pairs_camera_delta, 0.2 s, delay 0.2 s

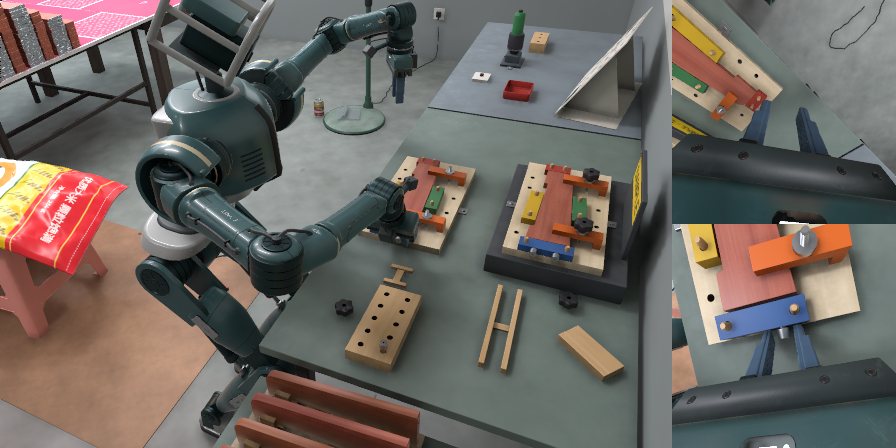R 143 37 1270, 22 45 87, 91 23 -35, 27. L 166 -346 1475, 3 80 60, -11 -60 80, 34. Base. Camera 1605, -3 -80 -60

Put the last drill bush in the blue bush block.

R: position x=-8 y=-6 z=-34 rotation rx=-3.4 ry=-3.5 rz=-0.9 | L: position x=+0 y=+0 z=+0 | base forward=+0 left=+0 turn_left=+0.0
